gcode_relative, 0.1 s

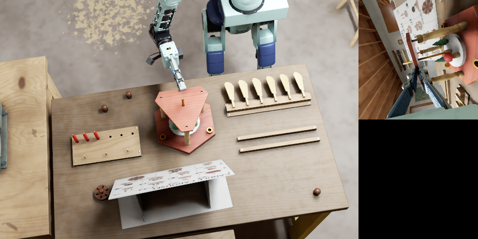R 402 -331 171, 98 18 0, 0 -1 -100, 9. Base. Camera 1282 -407 1747, -43 3 -90, 15 99 -4

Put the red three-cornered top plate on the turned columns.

G91 G1 X0.1 Y0.2 Z-2.8 A0.0 B0.0 C0.0 S0.0
